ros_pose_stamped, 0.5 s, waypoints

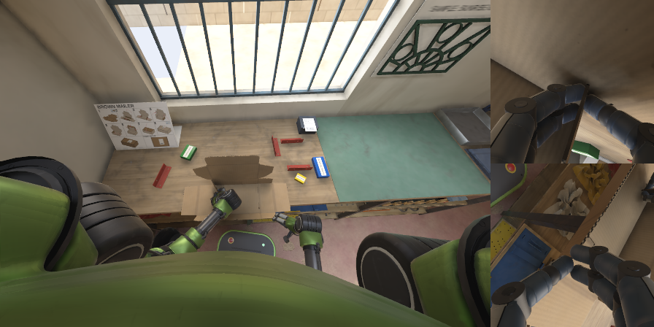R 252 -134 79, 31 59 -74, 35 66 67, 0, tips 0 -7 146, 12 7 147, -12 5 147. L 374 191 23, 59 19 -79, -59 76 -27, 0, tips 0 18 142, 12 5 142, -12 2 145. Base. Camera 90 7 949, 47 6 -88, 12 -99 0
right_pose: {position: {x: 0.2516, y: -0.1343, z: 0.0794}, orientation: {x: 0.225, y: 0.906, z: 0.349, w: 0.084}}
right_gripper: {position: 0.0000}
right_thumb: {thumb_x: 0.0000, thumb_y: -0.0074, thumb_z: 0.1456}
right_index: {index_x: 0.0115, index_y: 0.0068, index_z: 0.1465}
right_middle: {middle_x: -0.0115, middle_y: 0.0048, middle_z: 0.1468}
left_pose: {position: {x: 0.3744, y: 0.1909, z: 0.0231}, orientation: {x: -0.346, y: 0.879, z: -0.023, w: 0.326}}
left_gripper: {position: 0.0000}
left_thumb: {thumb_x: 0.0000, thumb_y: 0.0183, thumb_z: 0.1420}
left_index: {index_x: 0.0115, index_y: 0.0046, index_z: 0.1422}
left_middle: {middle_x: -0.0115, middle_y: 0.0024, middle_z: 0.1446}
base: {forward: 0.0000, left: 0.0000, turn_left: 0.000}

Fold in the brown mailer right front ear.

right_pose: {position: {x: 0.2809, y: -0.1244, z: 0.0641}, orientation: {x: 0.198, y: 0.918, z: 0.337, w: 0.073}}
right_thumb: {thumb_x: 0.0000, thumb_y: 0.0124, thumb_z: 0.1347}
right_index: {index_x: 0.0115, index_y: -0.0084, index_z: 0.1390}
right_middle: {middle_x: -0.0115, middle_y: -0.0100, middle_z: 0.1394}
left_pose: {position: {x: 0.3724, y: 0.1904, z: 0.0091}, orientation: {x: -0.346, y: 0.882, z: -0.025, w: 0.319}}
left_thumb: {thumb_x: 0.0000, thumb_y: 0.0094, thumb_z: 0.1399}
left_index: {index_x: 0.0115, index_y: 0.0114, index_z: 0.1400}
left_middle: {middle_x: -0.0115, middle_y: 0.0128, middle_z: 0.1390}
